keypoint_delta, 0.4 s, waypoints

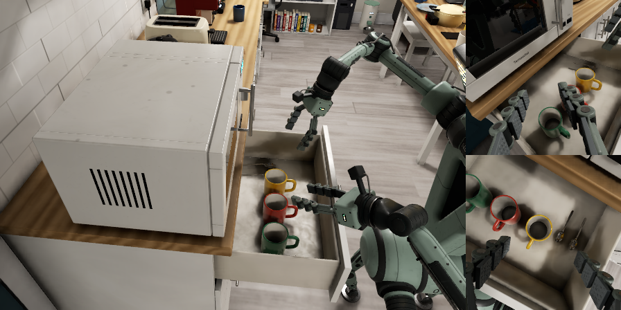R 206 674 846, -35 93 -8, -21 0 98, 97. L 187 621 550, -59 47 66, 75 0 67, 48. Camera 1631, 1 67 75, 100 -1 0

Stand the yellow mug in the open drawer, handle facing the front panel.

done
